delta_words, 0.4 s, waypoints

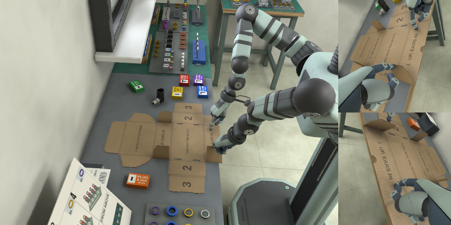R 251 915 997, 20 98 8, -89 21 -40, 0, tips 27 65 79, 25 92 101, 5 34 54, -8 32 50. L 239 863 760, 21 97 -13, 83 -25 -50, 0, tips 27 -66 79, 35 -101 97, 4 -34 54, -8 -32 50. Base. Camera 936, 2 66 76, 100 -3 0

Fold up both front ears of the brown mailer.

R right 1 down 9 away 1 tipaway 1 tipright 2t500500500i503504499m500500500r500500500 L down 30 away 32 tipright 1t500500500i498499500m500500500r500500500 B500500500
